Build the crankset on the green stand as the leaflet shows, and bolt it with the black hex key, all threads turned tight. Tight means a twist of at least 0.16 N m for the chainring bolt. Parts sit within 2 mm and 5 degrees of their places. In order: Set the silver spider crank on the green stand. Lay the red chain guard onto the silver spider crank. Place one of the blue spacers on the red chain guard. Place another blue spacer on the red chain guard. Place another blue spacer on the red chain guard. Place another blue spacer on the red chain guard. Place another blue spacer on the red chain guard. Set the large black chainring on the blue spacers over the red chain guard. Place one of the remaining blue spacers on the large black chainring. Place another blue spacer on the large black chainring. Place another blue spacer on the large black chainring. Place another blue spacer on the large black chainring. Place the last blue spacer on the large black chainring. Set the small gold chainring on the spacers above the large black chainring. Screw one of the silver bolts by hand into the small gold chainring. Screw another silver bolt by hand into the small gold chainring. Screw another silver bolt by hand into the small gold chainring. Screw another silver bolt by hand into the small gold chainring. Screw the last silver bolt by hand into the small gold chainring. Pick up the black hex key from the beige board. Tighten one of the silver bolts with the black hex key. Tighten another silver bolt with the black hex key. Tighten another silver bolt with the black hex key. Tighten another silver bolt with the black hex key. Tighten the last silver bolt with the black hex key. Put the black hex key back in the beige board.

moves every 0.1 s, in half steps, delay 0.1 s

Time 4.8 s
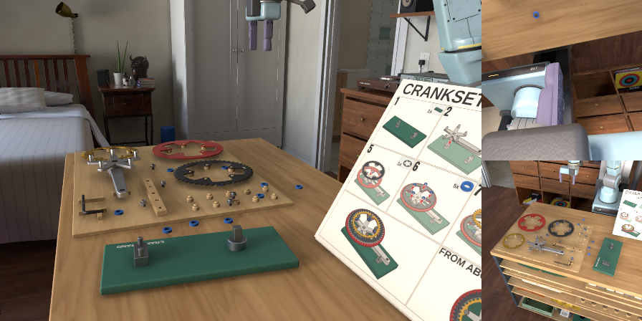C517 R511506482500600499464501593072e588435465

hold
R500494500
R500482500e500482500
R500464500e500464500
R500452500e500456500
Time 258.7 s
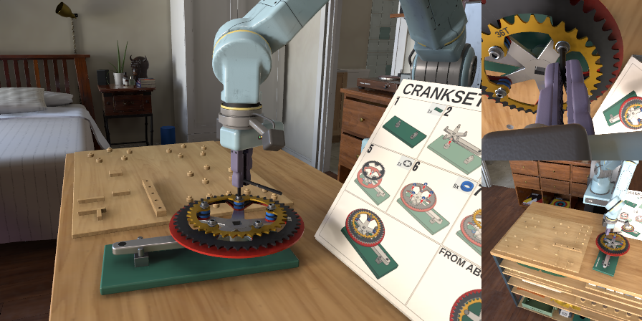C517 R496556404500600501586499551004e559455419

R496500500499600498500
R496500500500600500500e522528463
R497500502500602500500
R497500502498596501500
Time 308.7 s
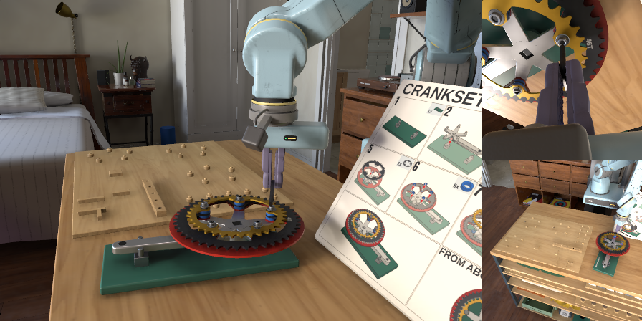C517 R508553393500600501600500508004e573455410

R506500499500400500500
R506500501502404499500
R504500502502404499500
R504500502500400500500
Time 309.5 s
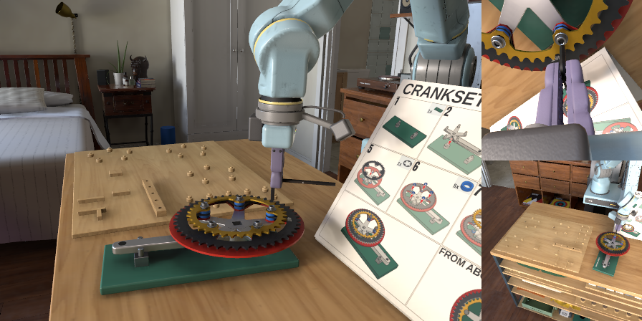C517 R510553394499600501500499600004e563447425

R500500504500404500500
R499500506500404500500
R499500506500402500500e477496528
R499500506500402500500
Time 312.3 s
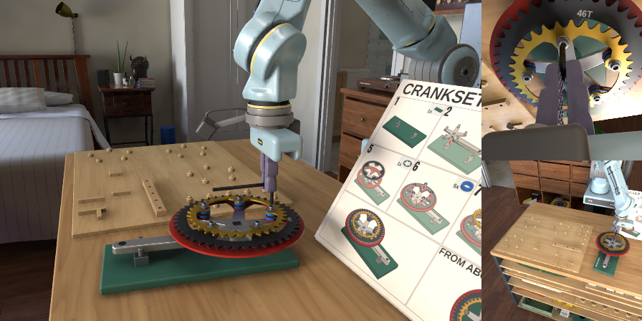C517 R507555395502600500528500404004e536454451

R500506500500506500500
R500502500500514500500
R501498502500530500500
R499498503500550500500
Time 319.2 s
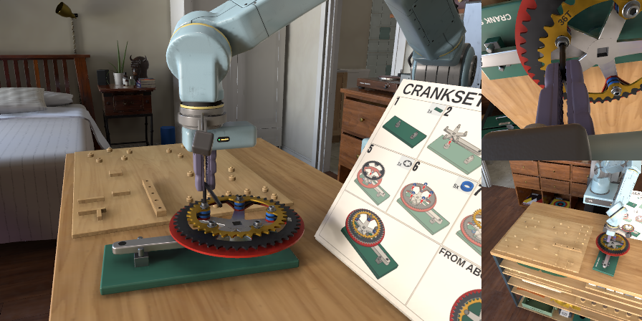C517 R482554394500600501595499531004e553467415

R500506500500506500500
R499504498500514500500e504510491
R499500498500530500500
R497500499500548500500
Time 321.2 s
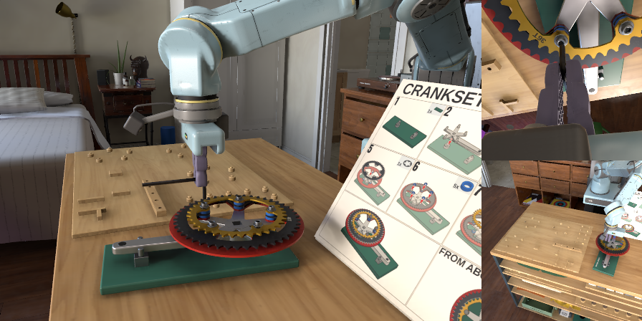C517 R481552396502600500540499409004e558477405

R502498496500402500500
R502498496500402500500
R502500496500404500500
R504500495500402500500
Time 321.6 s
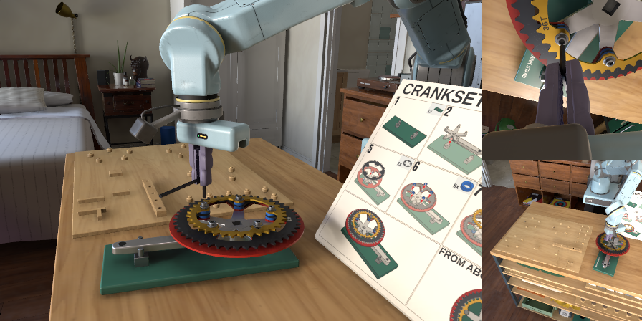C517 R481552395501600501591499458004e555471410

R505500497500400500500
R506500499500402500500
R504500500500400500500
R506498501500404500500
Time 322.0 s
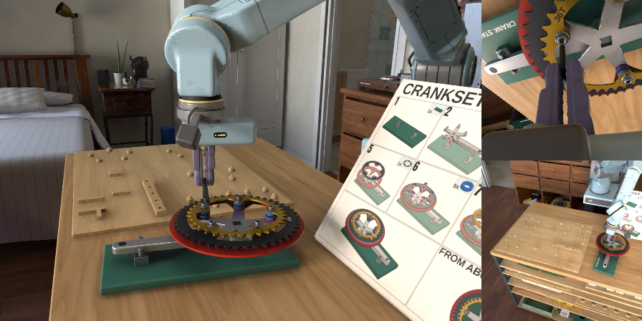C517 R482552394500600501595499532004e553466416

R506500501500404500500
R504498502500402500500
R505500504502402499500
R505500504500404500500
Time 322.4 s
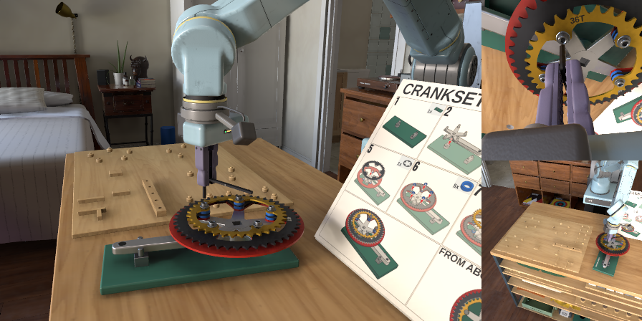C517 R483552395500600501549499587004e550461422

R502500503500402500500
R500500504500402500500
R500500504500402500500
R501500506500402500500
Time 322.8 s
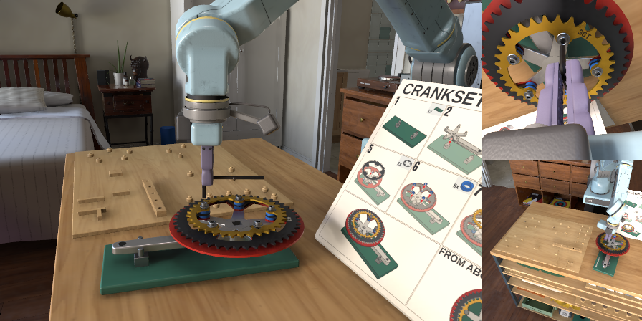C517 R484553396500600500469500595004e546459429

R500500507500400500500
R499500506500402500500
R498498504500400500500
R496498505500402500500
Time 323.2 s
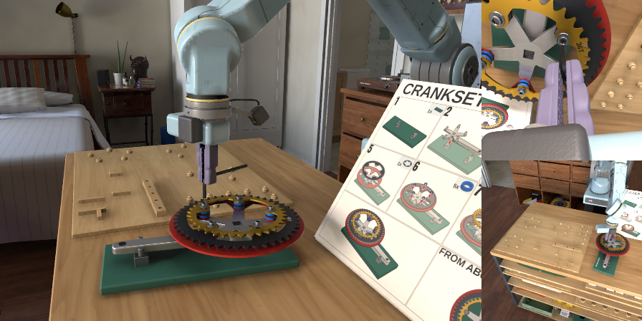C517 R484553397500600500417500556004e541458436

R495500503498402501500
R497500502498402501500
R496500500500402500500e483508522
R494500501500400500500
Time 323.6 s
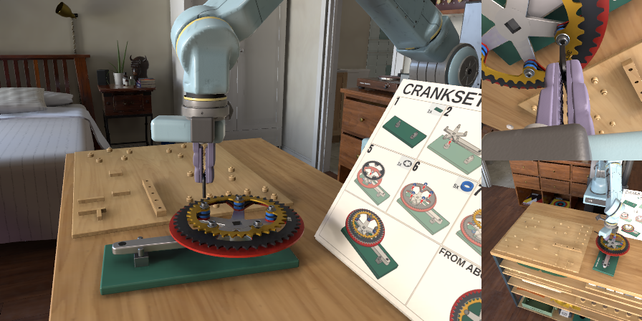C517 R483552397500600499401500485004e537459442

R494502499500404500500
R496500500500404500500
R496500498500402500500
R495500496500400500500
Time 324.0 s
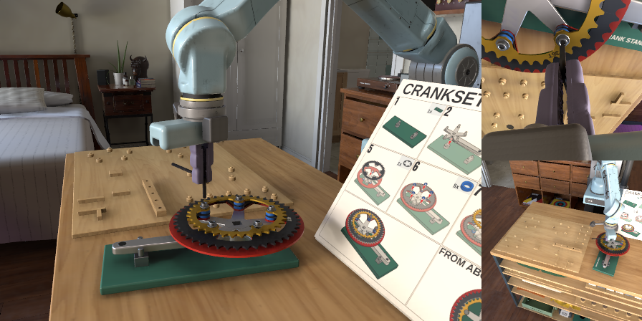C517 R482553397501600499437500422004e533461447

R495500496499402498500
R498500497499404498500
R498500497500420500500
R498500497500438500500
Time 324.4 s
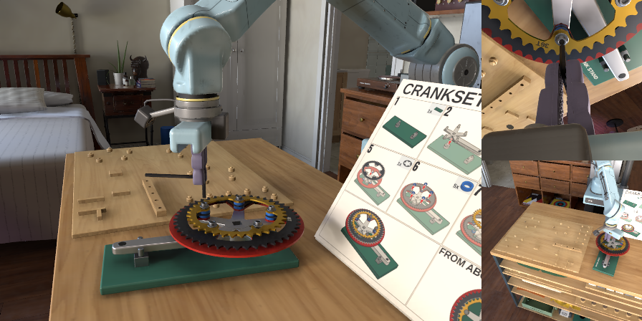C517 R481552396502600499504499400004e529464450

R499500498500466500500
hold
hold
hold
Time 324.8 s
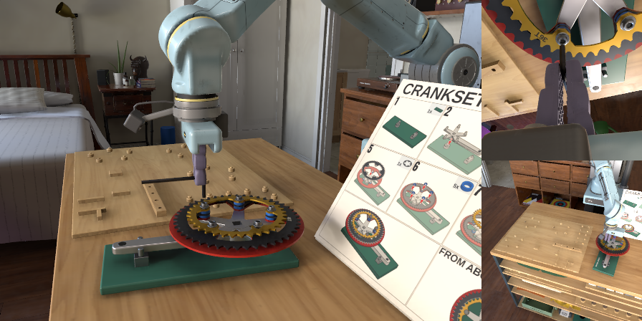C517 R481552396502600500525499403004e529465450

R500508500
R502514499
R502516499
R500512500500502500500
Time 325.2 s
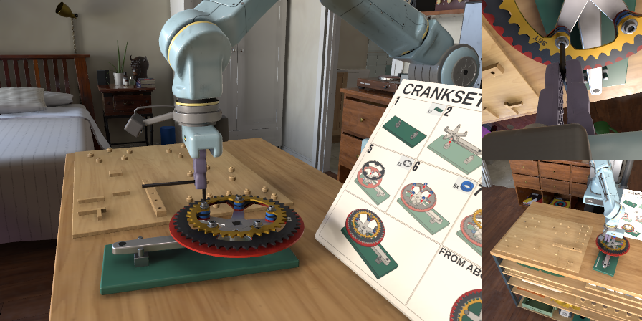C517 R481555396502600500525499403004e528466450

R500508500500506500500
R500504500500514500500
R501500502500530500500
R501498502500550500500
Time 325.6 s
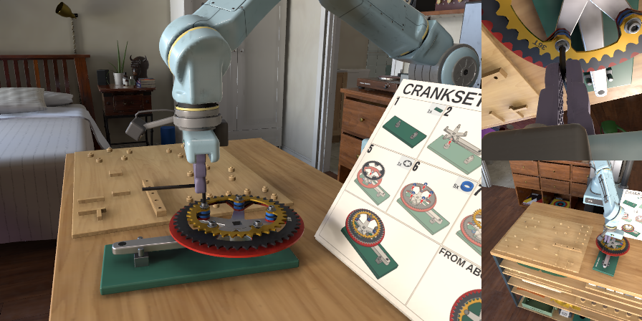C517 R481556396502600500512500401004e528466449

R502498503500572500500
R502498503500588500500
R502498503500594500500
R504498502500598500500
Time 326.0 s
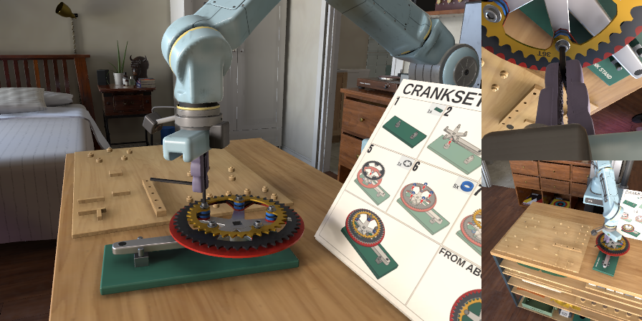C517 R482556397502600499445500416004e531464447

R505498504501598502500
R507498503501600502500
R506498501502598499500
R504500500502598499500
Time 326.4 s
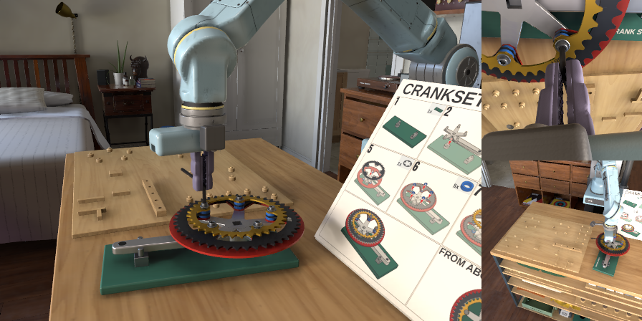C517 R483556398501600499406500467004e535461442

R504498500500598500500
R506498499500598500500
R505498497500598500500
R504498495502598499500
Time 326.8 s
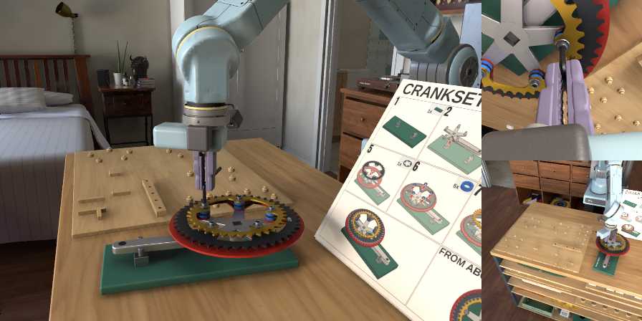C517 R484556397500600499408500540004e540459437

R502500496502598499500
R502500496500600500500e525504461
R501498494500596500500
R501500494500596500500
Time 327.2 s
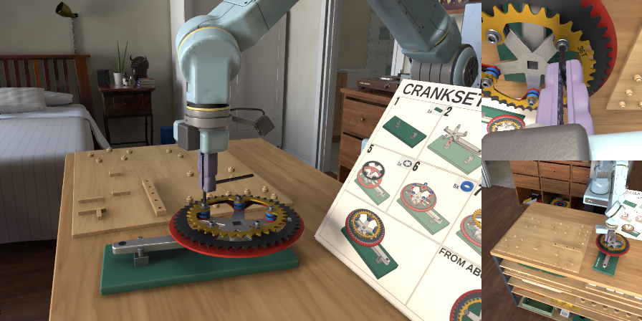C517 R484556396499600500458500591004e545460429

R500500496500598500500
R500498496500598500500
R498500497501598497500
R498500497499598498500
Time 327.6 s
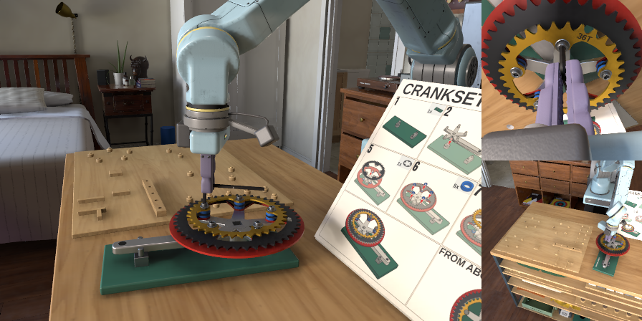C517 R484556395500600501530499595004e549463422

R496500498500598500500
R495500496500598500500
R496500498500600500500
R494500499500598500500
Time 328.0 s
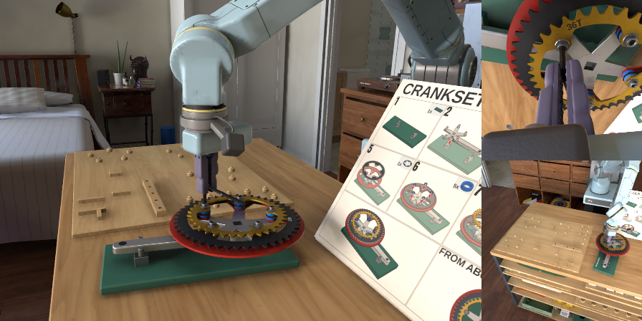C517 R483556395500600501587499549004e552467416

R494500499500596500500
R496500500500596500500
R497500502498600501500
R497500502498600501500
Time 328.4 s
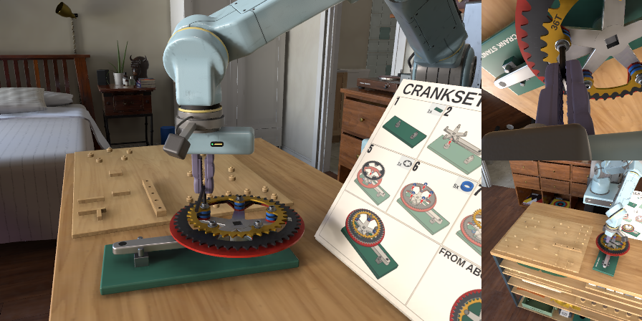C517 R482555395501600501598499479004e555471410

R496500505500598500500
R497500502500598500500
R498500504500596500500e515530474
R498500504500596500500
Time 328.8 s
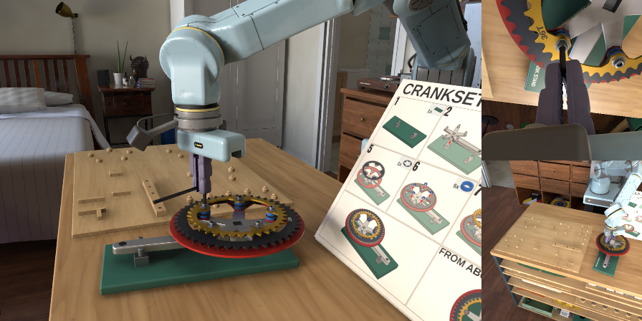C517 R481555396502600500558499418004e557478405

R500500504500580500500
R500500504501560502500
R501500502501532502500
hold
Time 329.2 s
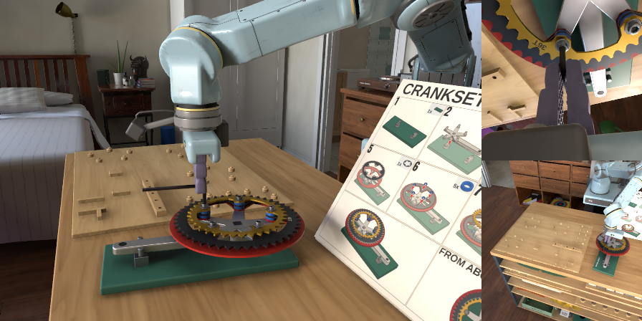C517 R481555396501600500516499401004e559481402

R500500500500502500500
hold
hold
R500492500499494498500
R499484498499486498500
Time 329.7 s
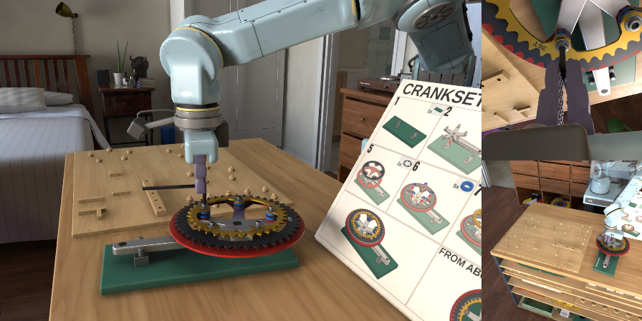C517 R481555396501600500516499401004e559481402

R499482498500468500500
R501488497500450500500
R501494497500428500500
R501498497500410500500
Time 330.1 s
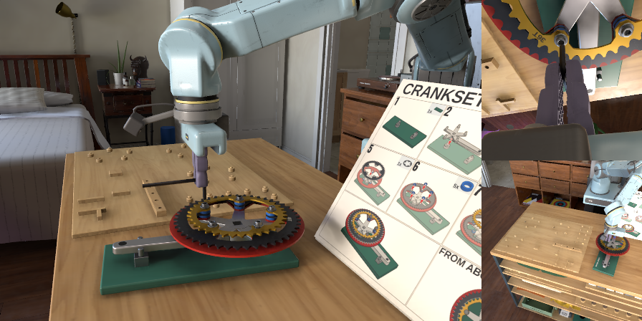C517 R481553396502600500551499414004e558476405

R502498496500404500500
R504500495500402500500
R502500496500402500500
R503500498500402500500
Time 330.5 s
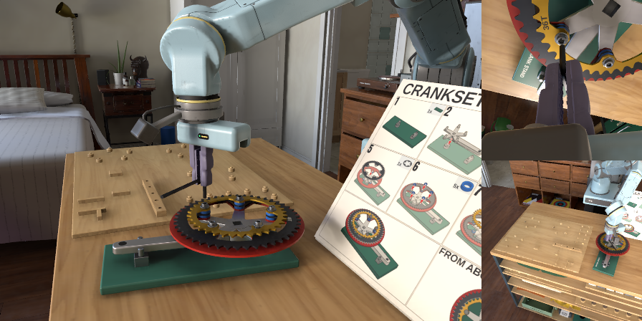C517 R482553395501600501592499462004e555471410

R504498500500402500500
R506498499500400500500
R506500499500400500500
R506500501500402500500
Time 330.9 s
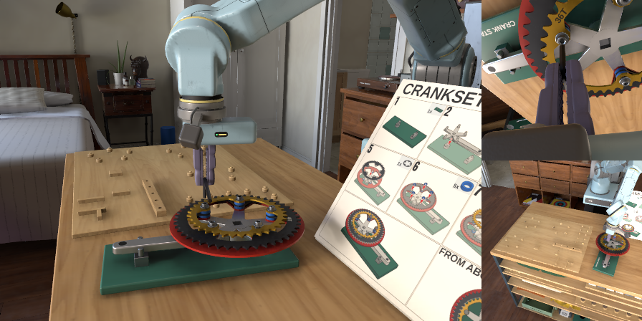C517 R483553395500600501590499543004e553465416

R506500501500402500500
R504500502500402500500
R503500505502402499500
R503498505500404500500
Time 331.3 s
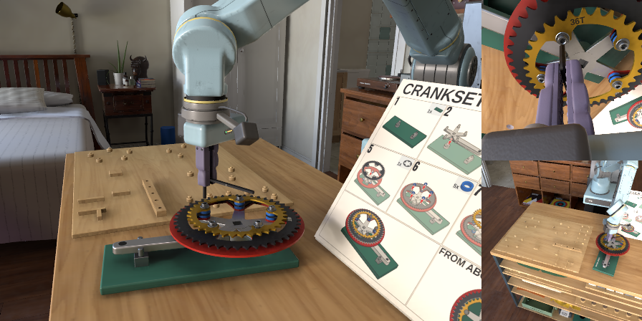C517 R484553395500600501545499589004e549461423

R502500503500404500500e487488524
R500500504500402500500
R500500504500402500500
R500500507500402500500
